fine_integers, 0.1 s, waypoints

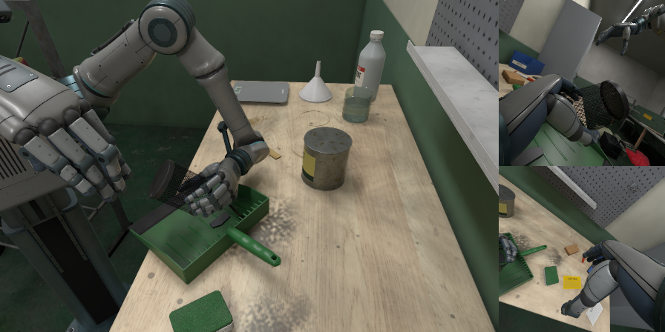R 493 142 1243, 0 0 -100, 79 61 0, 93, tips 15 -10 122, 21 103 119, 4 105 123, -13 105 119, -28 101 98. L 368 302 1012, -13 -97 -19, -90 20 -38, 73, tips 16 -2 123, 21 -90 122, 4 -89 123, -13 -85 119, -28 -85 106. Camera 834 139 1461, -64 44 -63, 59 80 -4
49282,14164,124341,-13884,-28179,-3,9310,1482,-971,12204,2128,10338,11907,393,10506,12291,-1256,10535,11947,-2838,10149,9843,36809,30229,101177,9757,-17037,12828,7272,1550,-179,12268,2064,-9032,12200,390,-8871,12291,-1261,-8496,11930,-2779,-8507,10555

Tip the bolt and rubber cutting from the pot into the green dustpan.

49266,14169,124340,-13885,-28182,-2,9310,1481,-970,12204,2128,10337,11907,393,10506,12291,-1256,10535,11947,-2838,10148,9843,36833,30231,101140,9938,-17484,12777,5790,1778,-2573,12069,2031,-6987,12212,389,-8840,12290,-1236,-8283,11932,-2782,-8512,10593
